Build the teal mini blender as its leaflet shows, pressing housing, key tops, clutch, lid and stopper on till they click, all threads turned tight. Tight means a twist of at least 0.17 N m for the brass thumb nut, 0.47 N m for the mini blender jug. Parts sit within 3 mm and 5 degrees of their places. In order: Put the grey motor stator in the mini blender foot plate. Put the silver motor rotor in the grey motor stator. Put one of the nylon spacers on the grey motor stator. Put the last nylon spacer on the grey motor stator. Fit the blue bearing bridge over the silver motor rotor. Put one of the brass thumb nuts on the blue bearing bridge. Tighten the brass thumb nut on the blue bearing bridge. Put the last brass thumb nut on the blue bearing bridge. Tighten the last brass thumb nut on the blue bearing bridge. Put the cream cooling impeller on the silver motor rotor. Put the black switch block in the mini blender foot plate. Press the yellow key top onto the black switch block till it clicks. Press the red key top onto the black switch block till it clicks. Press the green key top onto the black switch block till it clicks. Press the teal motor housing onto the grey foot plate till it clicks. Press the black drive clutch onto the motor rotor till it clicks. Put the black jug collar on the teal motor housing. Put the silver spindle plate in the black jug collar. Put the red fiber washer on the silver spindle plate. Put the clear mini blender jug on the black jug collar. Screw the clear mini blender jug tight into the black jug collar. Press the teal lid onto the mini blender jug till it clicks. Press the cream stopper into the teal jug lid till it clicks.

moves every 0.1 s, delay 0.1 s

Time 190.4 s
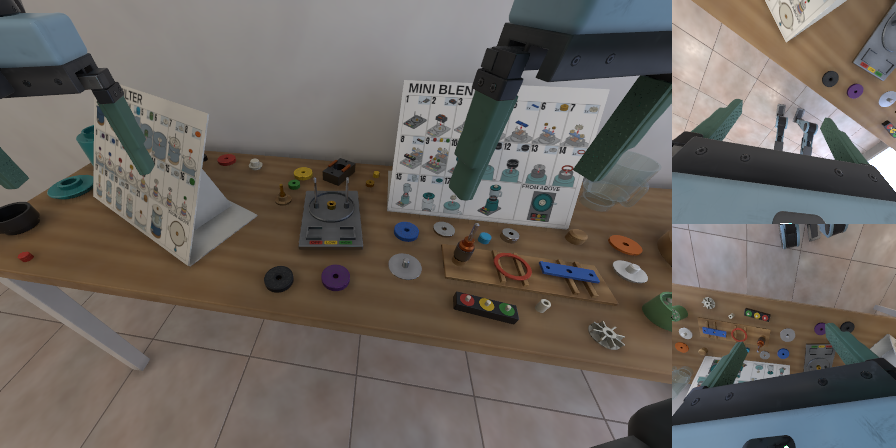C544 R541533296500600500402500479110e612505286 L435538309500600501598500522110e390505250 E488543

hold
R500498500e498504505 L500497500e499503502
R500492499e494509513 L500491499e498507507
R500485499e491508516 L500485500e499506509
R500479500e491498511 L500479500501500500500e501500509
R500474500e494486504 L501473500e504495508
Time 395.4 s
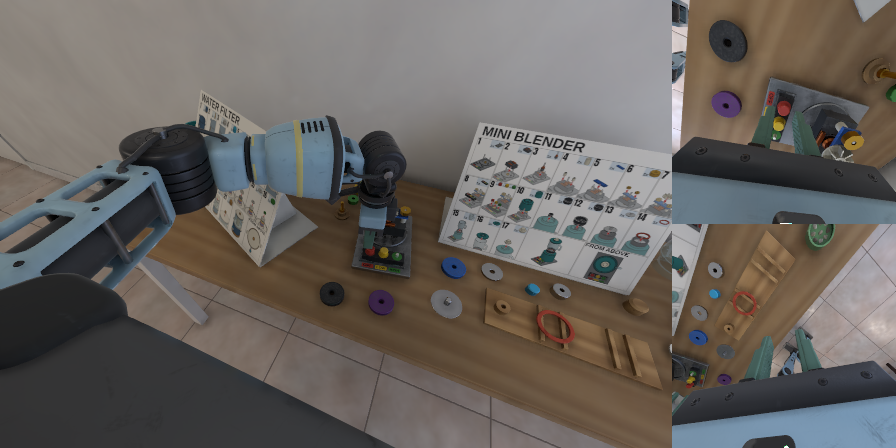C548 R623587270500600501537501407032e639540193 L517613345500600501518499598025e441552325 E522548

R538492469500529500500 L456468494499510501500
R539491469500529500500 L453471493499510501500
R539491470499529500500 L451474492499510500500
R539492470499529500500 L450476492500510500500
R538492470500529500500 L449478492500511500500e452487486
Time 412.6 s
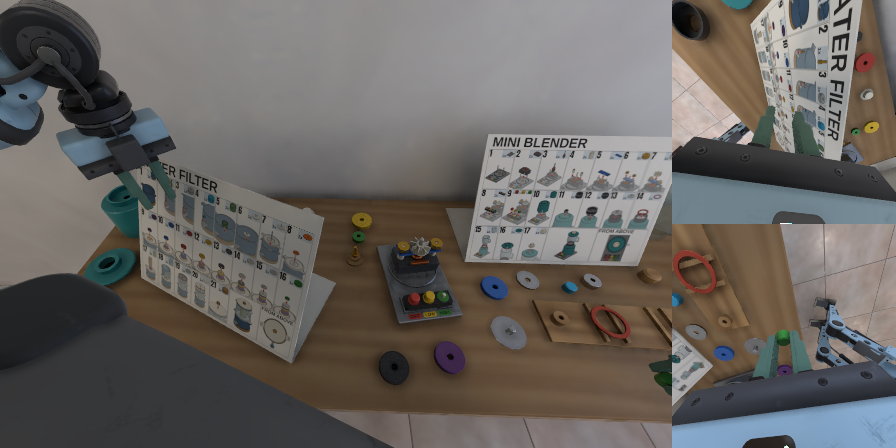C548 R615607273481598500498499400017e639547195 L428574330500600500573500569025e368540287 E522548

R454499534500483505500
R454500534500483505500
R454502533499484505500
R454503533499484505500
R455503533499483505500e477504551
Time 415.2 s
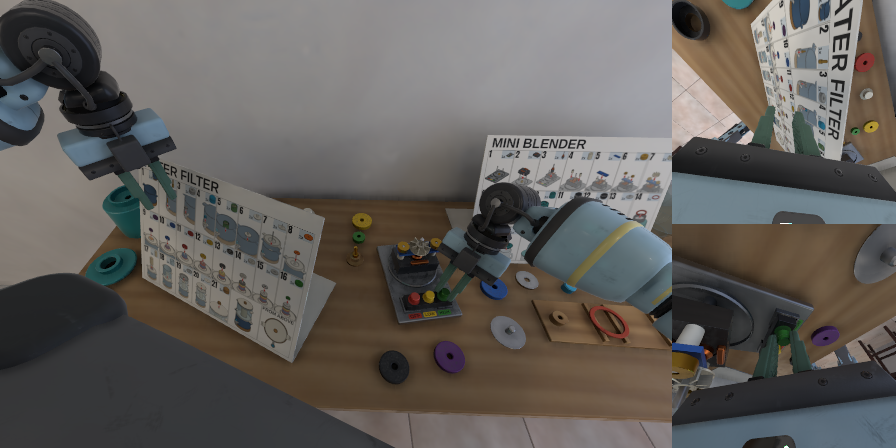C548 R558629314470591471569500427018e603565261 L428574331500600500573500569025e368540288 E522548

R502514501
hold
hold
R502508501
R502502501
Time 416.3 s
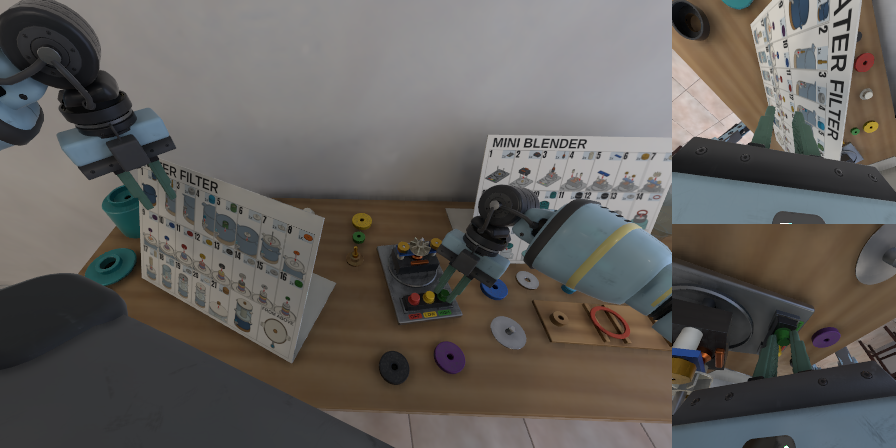C548 R558629314470591471569499427017e603564260 L428574331500600500573500569025e368540287 E522548

hold
hold
hold
hold
R503493502 L493499498500500500540
R505485504501499500500 L484498496500500500540
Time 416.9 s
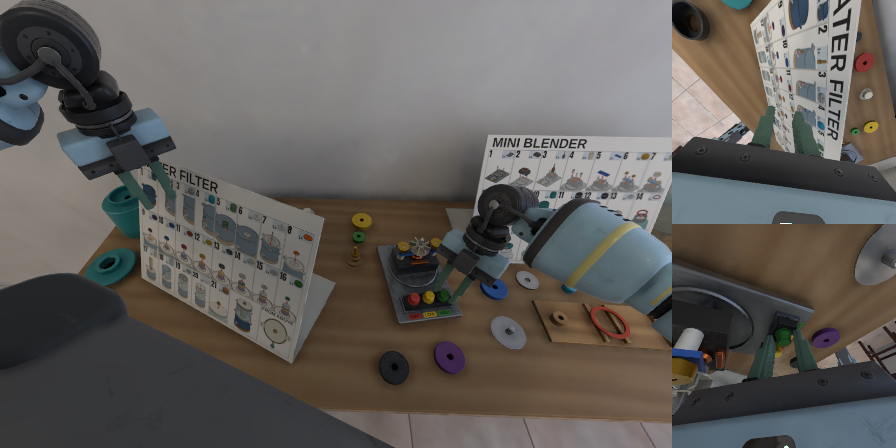C548 R559628314471591471569499427026e603564260 L427574330500600500573500569026e367540286 E522548

R508479502502493499500 L470499497500500500540
R512477496502485498500 L458501501500500500540
R519479489503476498500 L451504508500500500538
R525482483505469497500 L450507514
R529486480506466497500 L452509520
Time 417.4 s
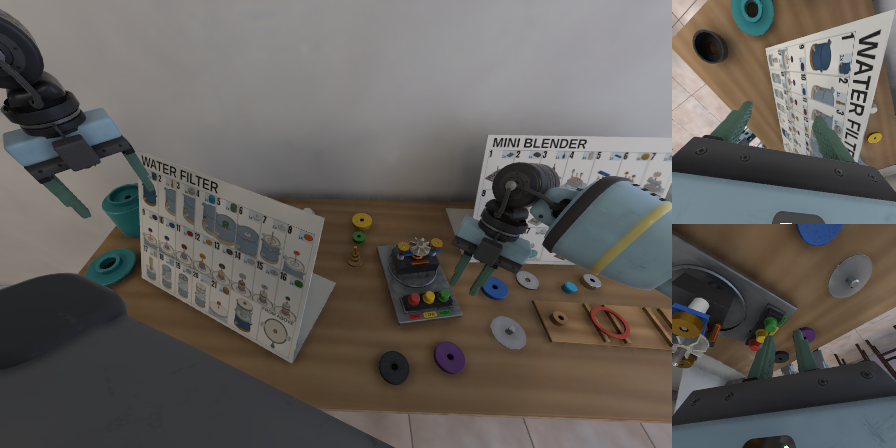C548 R567617311484594469589500454026e608556259 L405575332500600500573500569093e361541273 E522548

R530488480506465498500 L454510523
R530489480506465499500e522485481 L456512527
R530490480506465499500 L458514530
R530491480506466500500 L461516533
R530493480506466501500 L464517535
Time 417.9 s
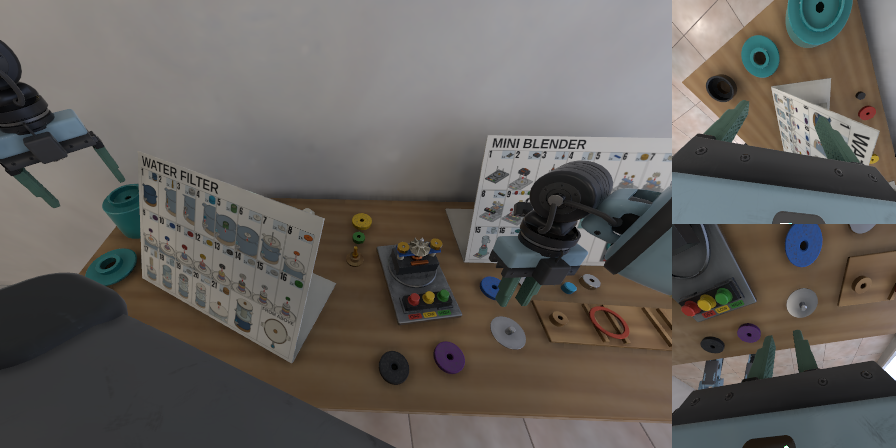C548 R583611300504597477599500517026e620550248 L382582347501600500573500568093e361542274 E522548

R530493481506466502500 L467519537
R529493481505465503500 L471521539
R528493480505465504500 L476524541501500501500
R528494480505466504500 L480527542
R528494480504466505500 L487530540e528504537
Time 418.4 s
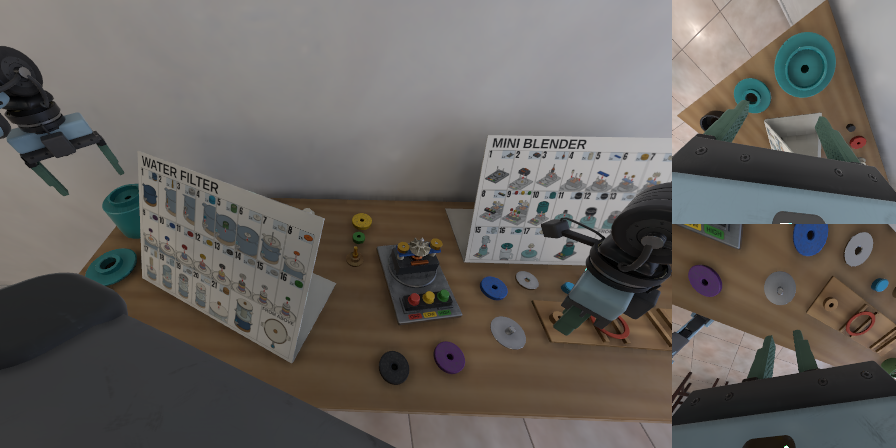C548 R599608290509599492569499572026e632547228 L367594367501600500573500568093e370544291 E522548

R528494480503466505500e515494458 L493532535
R526494480503466506500e512494459 L498525525
R524495481502468506500e508496465 L501520513
R518497485501476504500 L502511506
R512498490501484502500
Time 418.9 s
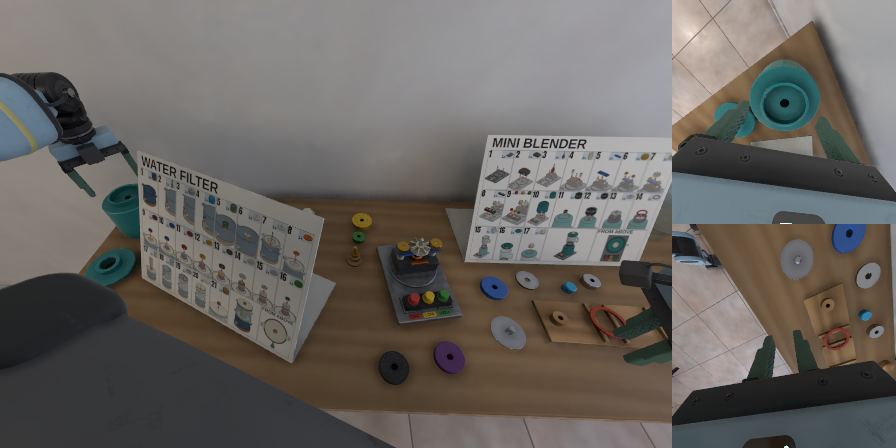C548 R611605280501600500522500597026e637545211 L365606377500600500573500568093e380547302 E522548

R506499495500492501500
hold
hold
hold
L500506499
L500513498501500500500
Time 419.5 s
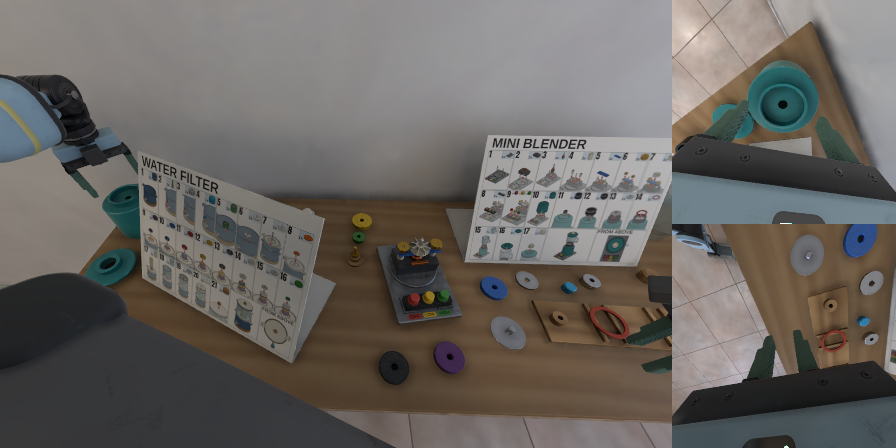C548 R613604279500600500512500599026e638545206 L365606378500600500573500568093e381547303 E522548

L500519498
L501521499
L501514500
hold
L500500500
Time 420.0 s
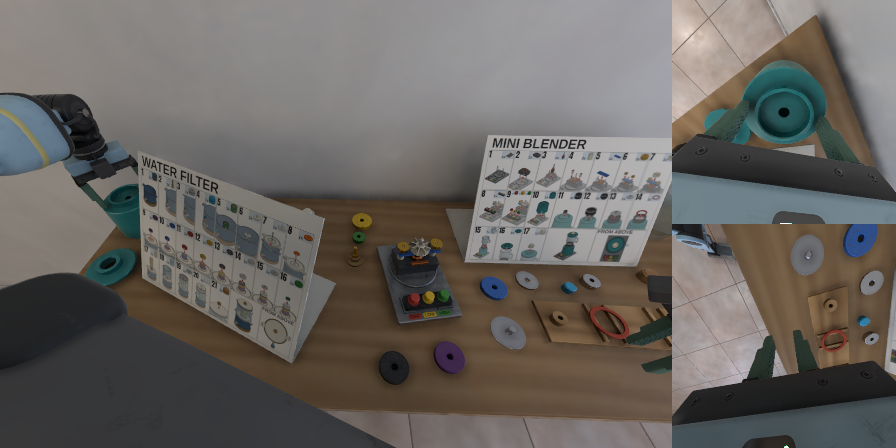C548 R613604279500600500512500599026e638545206 L365615377500600501573499568093e380550302 E522548

hold
L500500500500500500460
L500500500500500500460
L500500500500500500460
L500500500500500500460
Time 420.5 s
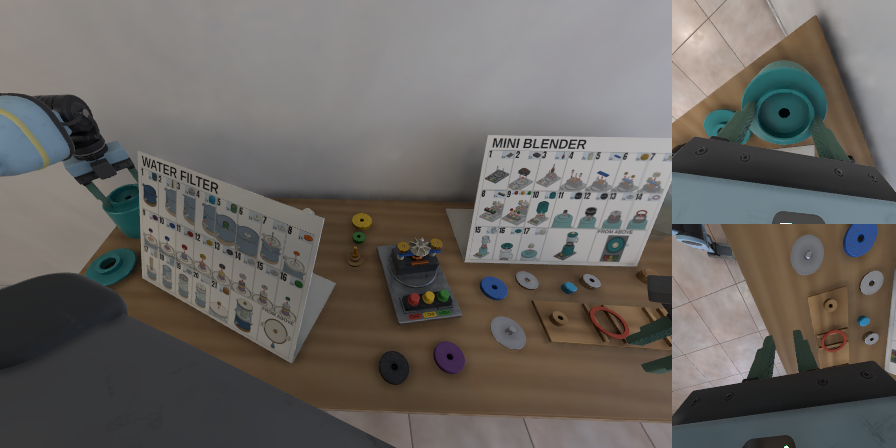C548 R613604279500600500512500599026e638545206 L365615377500600501573499568075e380550302 E522548

L500498500500500500490
L500491500500500500490
L500481500500500500490
L500468500
L503459501
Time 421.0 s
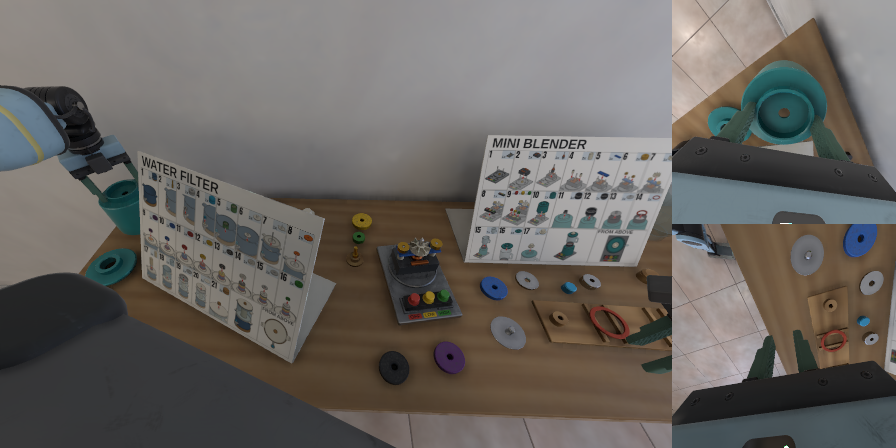C548 R613604279500600500512500599026e638545206 L365609377500600501573499568075e380549301 E522548

L515458505
L530463509
L544471508
L550477505
L554482502
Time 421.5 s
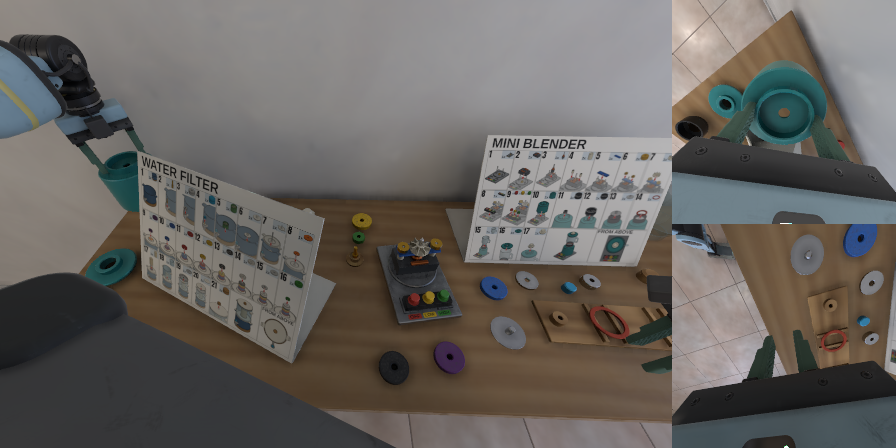C548 R613604279500600500512500599026e638545206 L379590380500600501573499569075e381543303 E522548

L555484500
L555487498
L555488497
L556490495
L556490494
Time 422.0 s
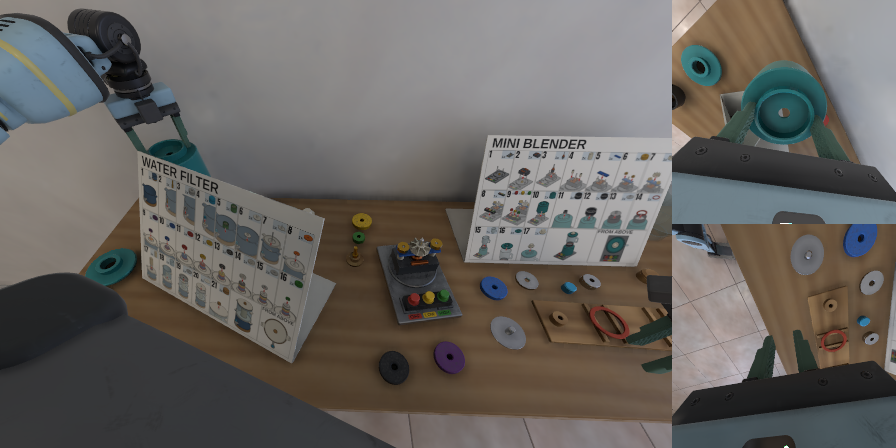C548 R613604279500600500512500599026e638545206 L409583380500600501573499569075e385541306 E522548

L555491493e516493512
L555492493
L555492492
R500500500 L556492491
L555494489
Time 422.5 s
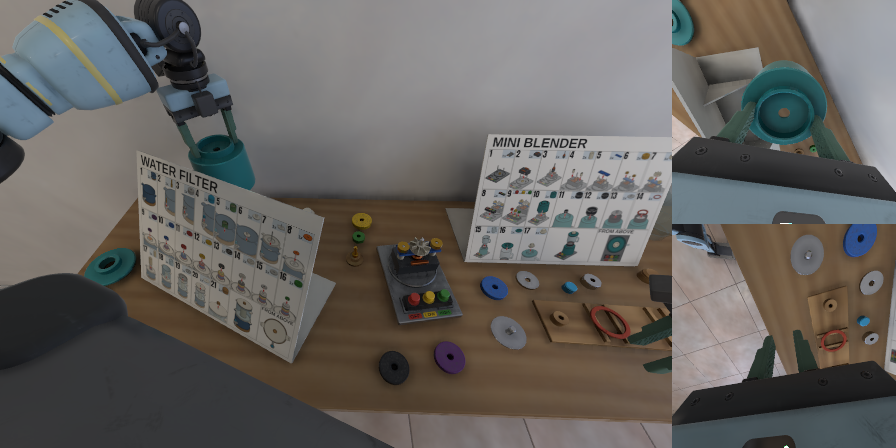C548 R613604278500600500512500599026e638545206 L441577376500600501573499569075e397538314 E522548

L555494488
L555494488
L555495488
L554496487
L554496486
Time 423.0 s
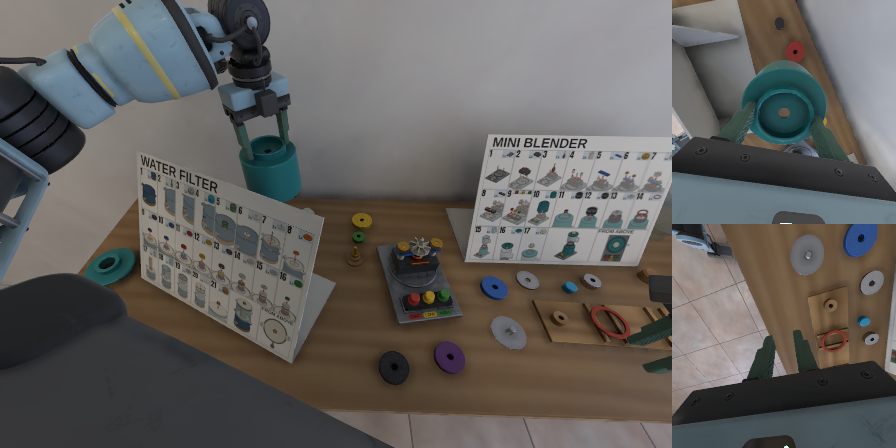C548 R613604278500600500512500599026e638545206 L471575369500600501573499569075e413537321 E522548

L554496485
L554496484e538493507
L554497483
L553497483
L553498482
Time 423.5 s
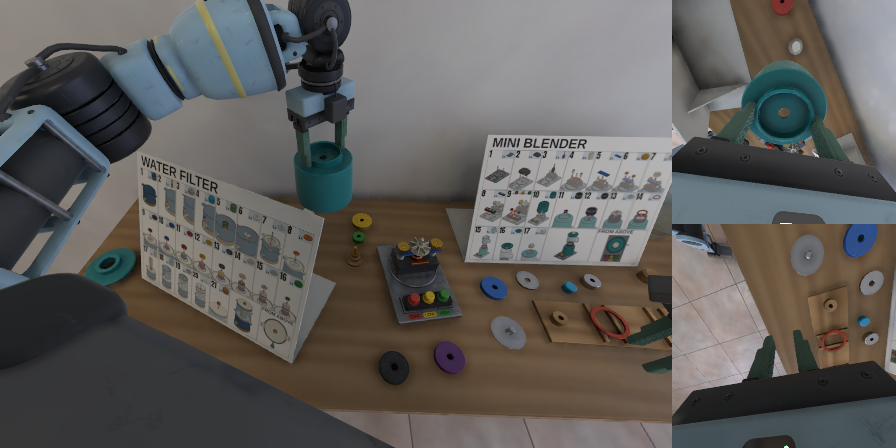C548 R613604278500600500512500599026e638545206 L500574361500600501573500569075e434535325 E522548

L553498480
L553499479
L552500478
L551501477
L549503475
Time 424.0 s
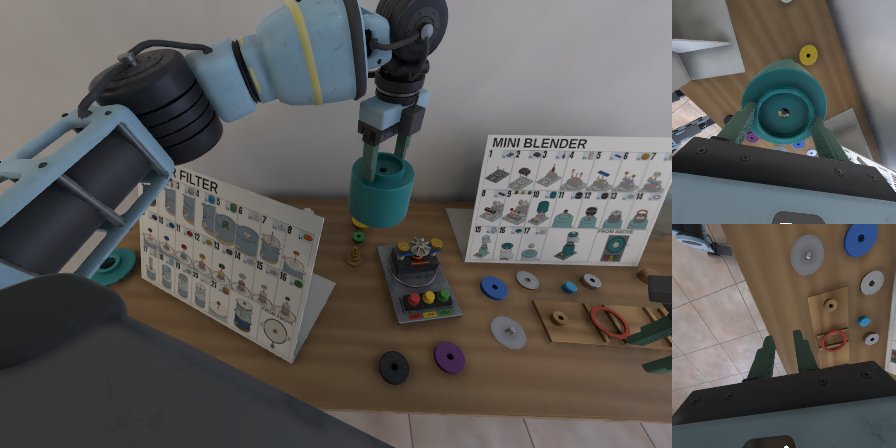C548 R613604278500600500512500599026e638545206 L528574350500600501573500568075e458534322 E522548

L545505473
L539508474
L526510481
L514511487
L504507494
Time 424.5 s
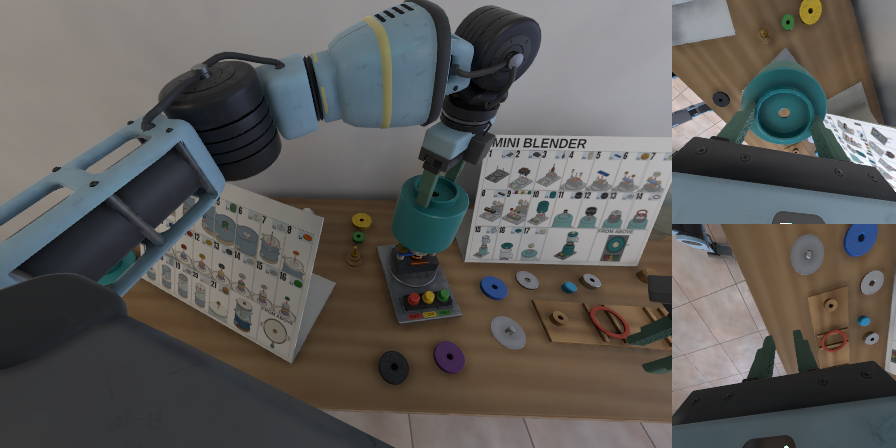C548 R613604279500600500512500599026e638545206 L546578338500600501573499569075e473535317 E522548

hold
hold
hold
L501503500
L502507499
L502509499
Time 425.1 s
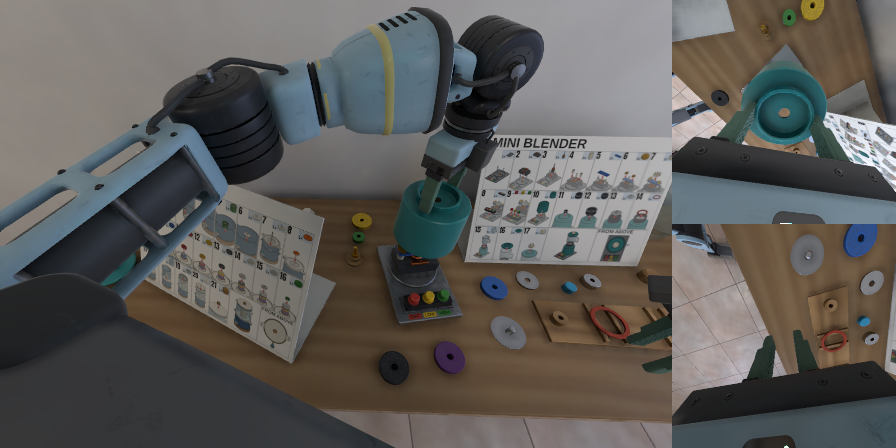C548 R613604278500600500512500599026e638545206 L546580338500600501573499568075e473537317 E522548

L501509500
L500511500
L499515500
L499520500
L500525500
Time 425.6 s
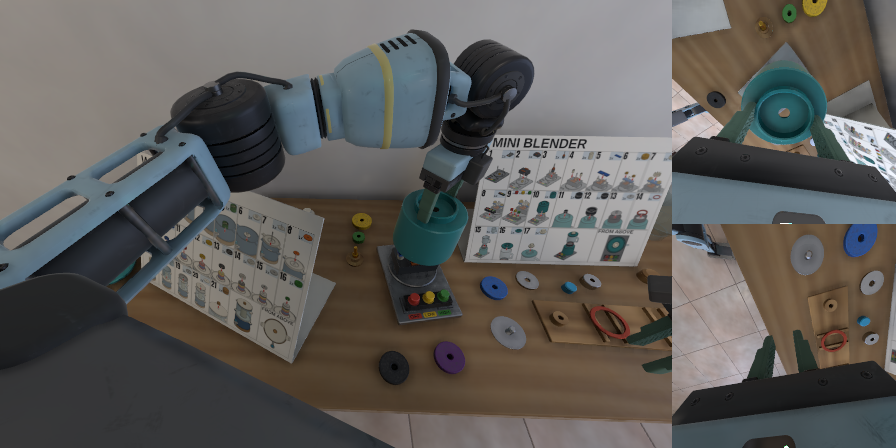C548 R613604278500600500512500599026e638545206 L547587338500600501573499568075e473541318 E522548

L500527500
L500528500
L499527500
L500526499
L500519500
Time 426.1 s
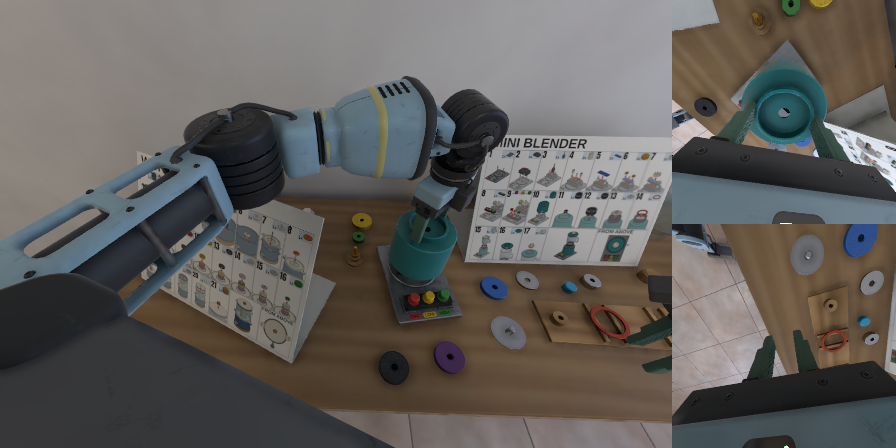C548 R613604278500600500512500599026e638545206 L547601338500600501573500568075e472548318 E522548

L500512500
L500505500
hold
L500499500
hold
hold
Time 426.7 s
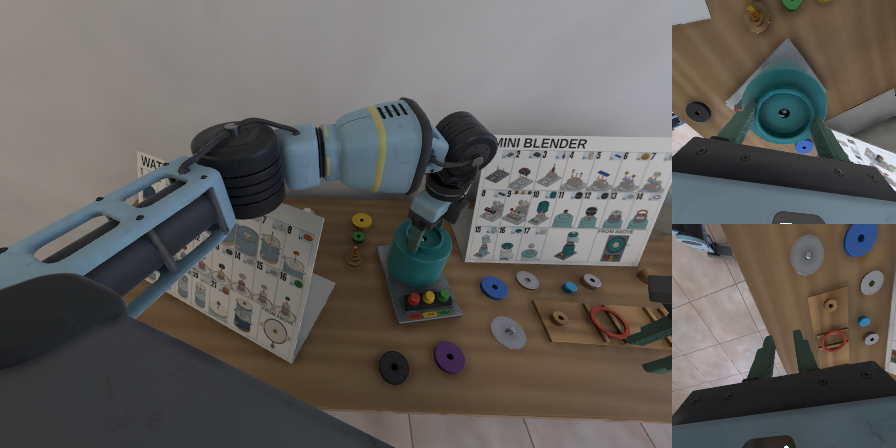C548 R613604278500600500512500599026e638545206 L547606338500600501573499568075e472550318 E522548

L500501500501500500500
L500503501
L500506500
L500509500
L500512500
L500513500
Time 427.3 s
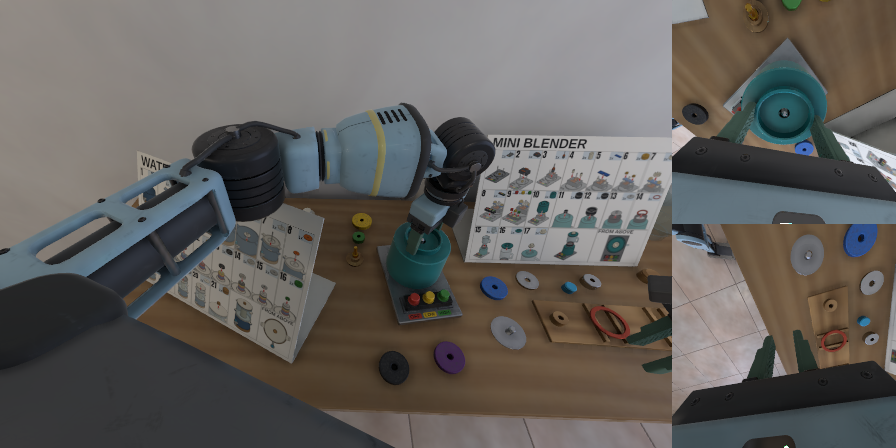C548 R613604278500600500512500599026e638545206 L547609338500600502573499568075e473552318 E522548

L500517499
L500522499
L500523500
L499522500
hold
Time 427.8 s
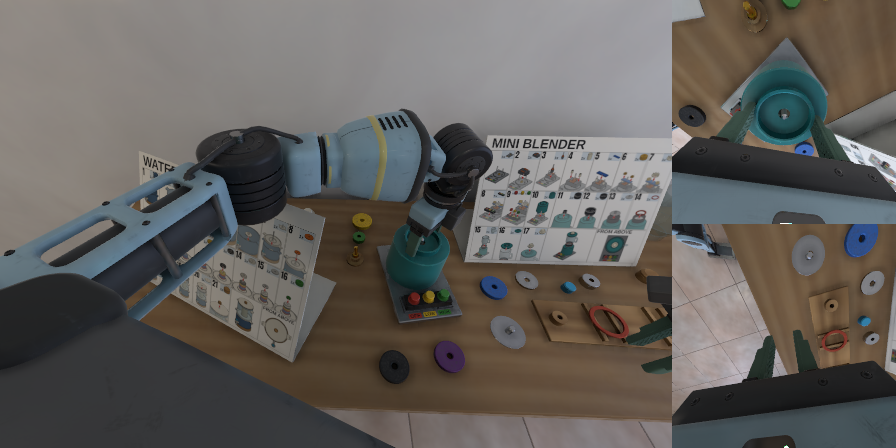C548 R613604279500600500512500599026e638545207 L547611339500600502573499568075e473553318 E522548

hold
L500514499
L500509499
L500503499
L500498500
L500497500
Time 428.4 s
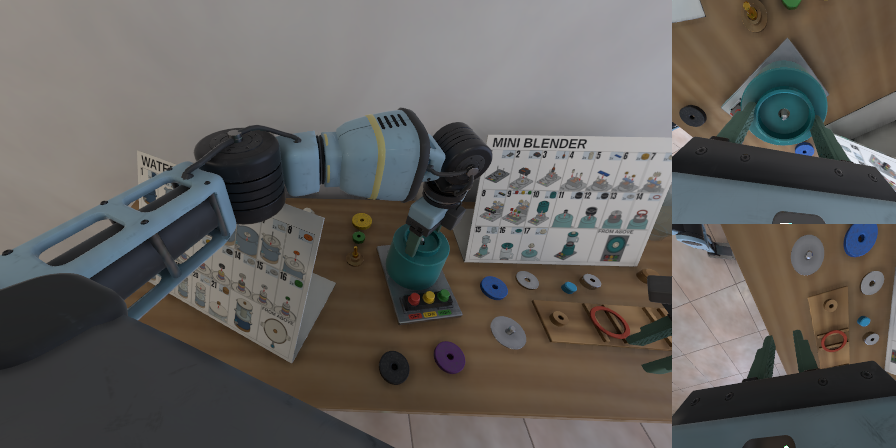C548 R613604278500600500512500599026e638545206 L547610338500600502573499568075e472552318 E522548

hold
hold
hold
L500497499500500500510
hold
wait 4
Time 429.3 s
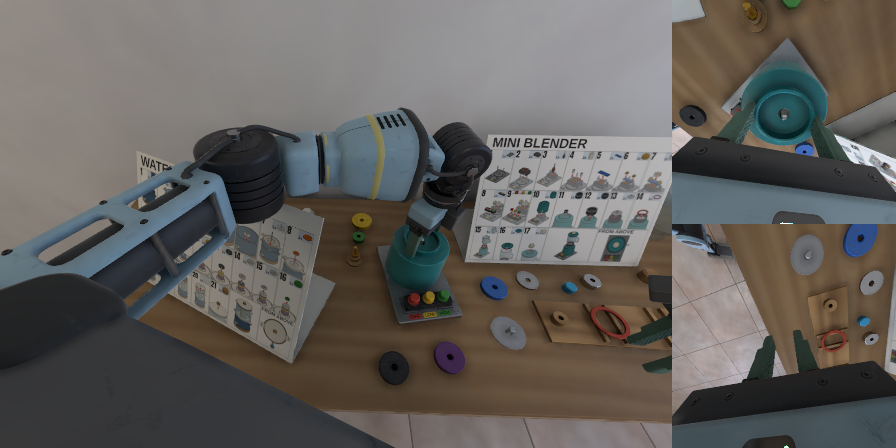C548 R613604278500600500512500599026e638545206 L547610338500600502573499568078e472552317 E522548

hold
hold
hold
hold
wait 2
R506499495500498500513 L500492500
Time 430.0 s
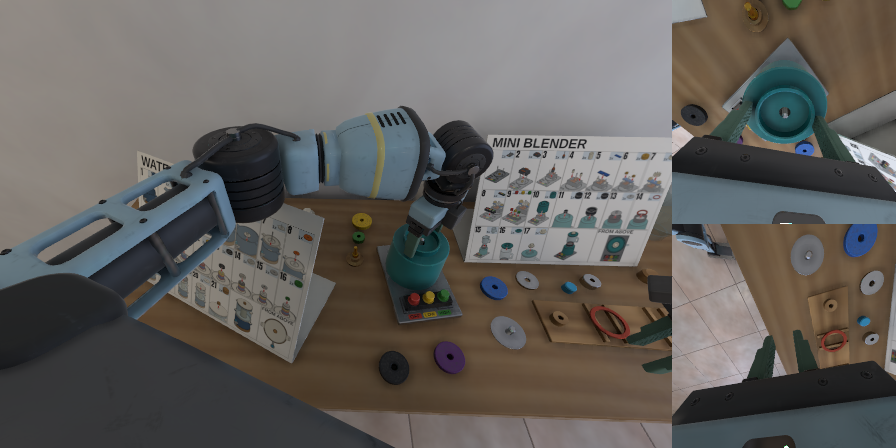C548 R613604278500600500512500599026e638545206 L547609338500600502573499568085e472552318 E522548

R514498489500495500500 L500481500
R526497480500492499500 L500465500
R536496472500489498500 L501453500
R542495468500487498500 L501446500
R543494467500486498500 L498446500
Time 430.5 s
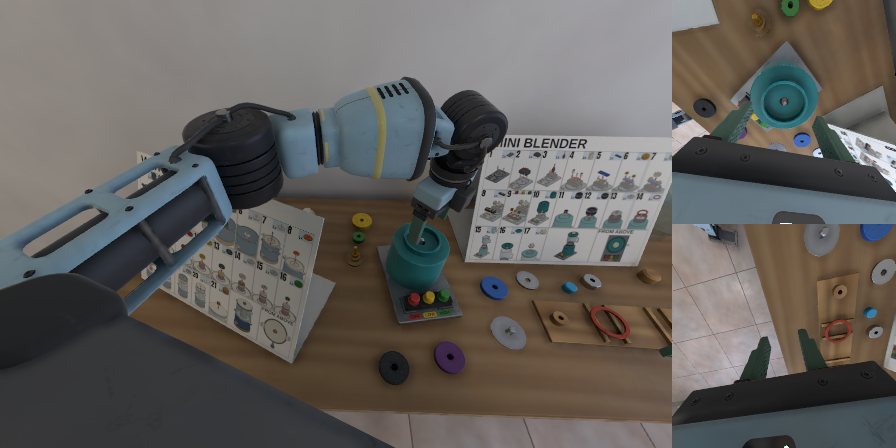C548 R625603269502600500499500600039e639545191 L547593338500600502573499568085e472542318 E522548

R543494467500486498500 L487452500
R543495468500486498500 L475461499
R543495468501486497500 L461470498500501500500
R543494468501486497500 L451478497
R543494467500486498500 L446484496499501501500e445487510
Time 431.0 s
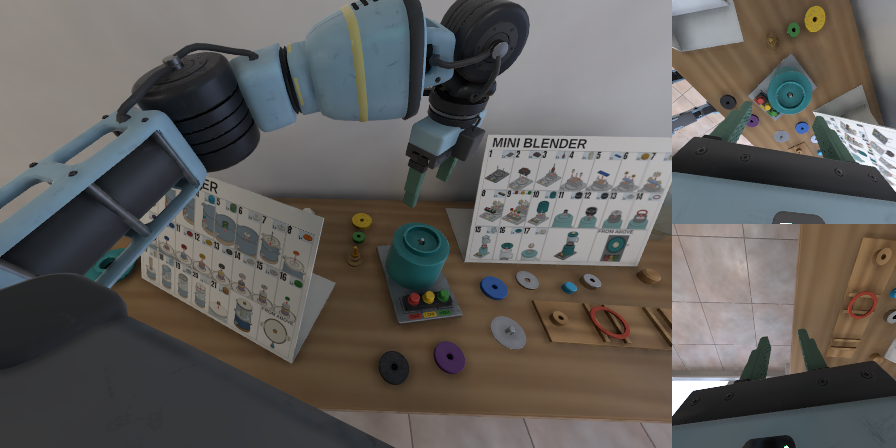C548 R649600251506600502473500596039e636543173 L534571337501600502574498568085e457532322 E522548

R543495468500486498500 L444488496e445484506
R542495469501487498500 L444491497e444490503
R539495471501488498500 L443493496499501500500e445498500
R529496478501490498500 L443495496e446502497
R519497485500493498500 L443495496e447503493
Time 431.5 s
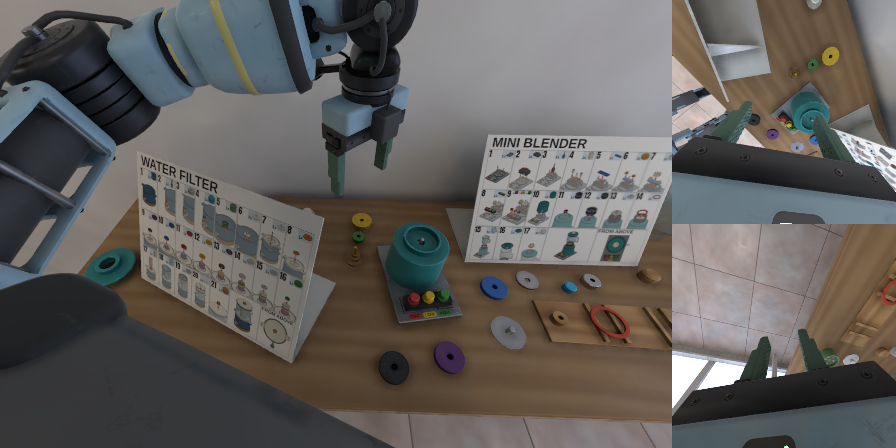C548 R670597235508600504451500587039e632542163 L504565335501600502575498567085e427528323 E522548

R509499493 L443497497499501501500e447503489
L443498497
L444498497
R500500500500500500500 L444499496499501500500
L444500496
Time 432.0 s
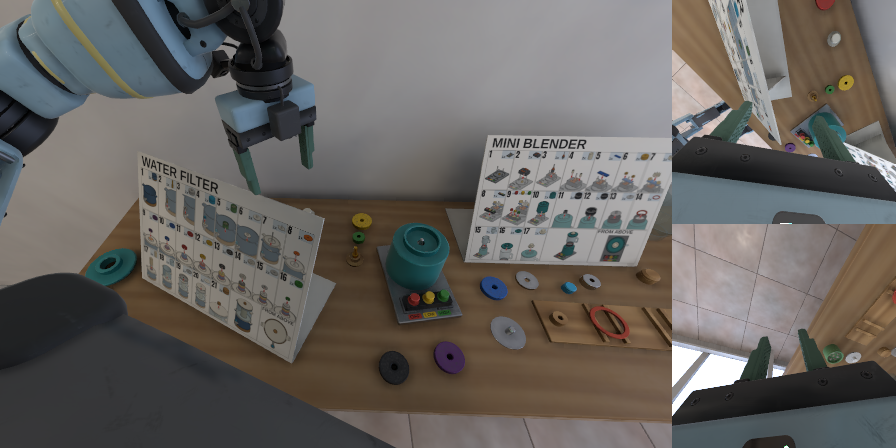C548 R674597232509600505447501585039e632543163 L474564333500600502575499566085e399532315 E522548

L444501496
L444501496
L444502497499501501500
L444503497
L444504497500501500500
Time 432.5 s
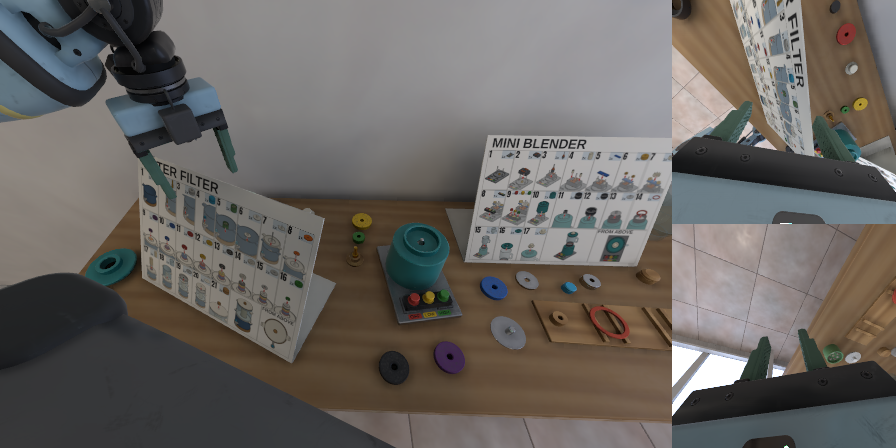C548 R674597232508600505447500585039e632543163 L447564331500600501576499565085e380536302 E522548

L444506496
L444506496
L444507497
L444510497499501501500
L445512497
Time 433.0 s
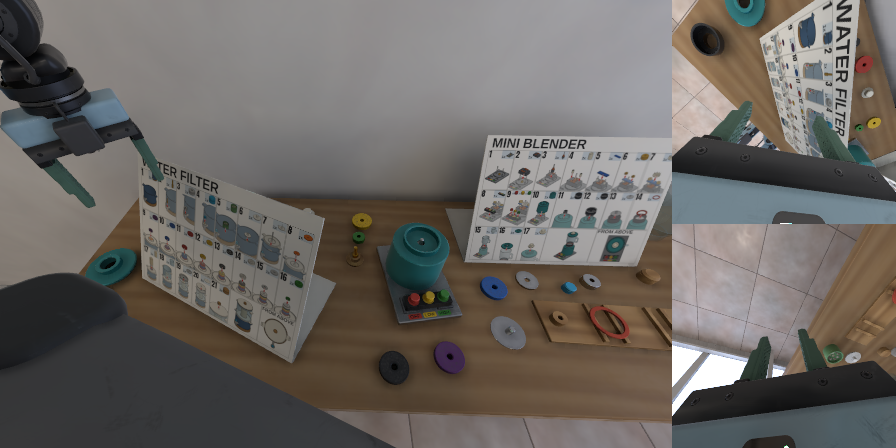C548 R674597232508600505447500585039e632543163 L416567328501600501577499564085e364540280 E522548

L447514497500501500500e485508463
L450519497
L455526497500501500500
R500500500 L469536498
L484545499
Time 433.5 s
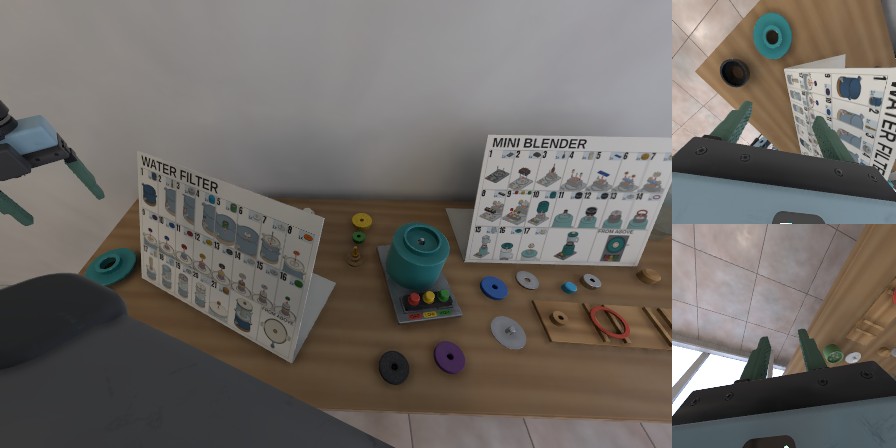C548 R674596232508600505447500585039e632543163 L389577326501600500578500562085e357543260 E522548

L494551499e498503490
L499550499e499504495
L501539500e500503500
L501526500
L500512500
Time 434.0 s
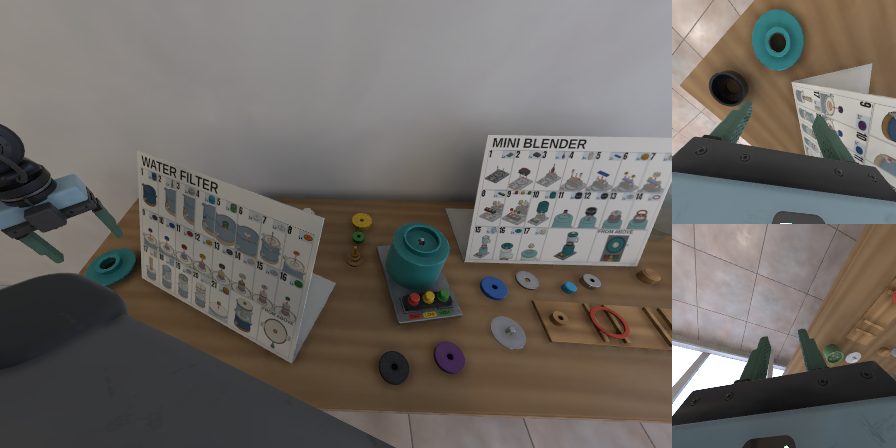C548 R674596232509600505447500585039e632543162 L384603326500600500578500562085e356544255 E522548

hold
L500500499
hold
hold
B500501504
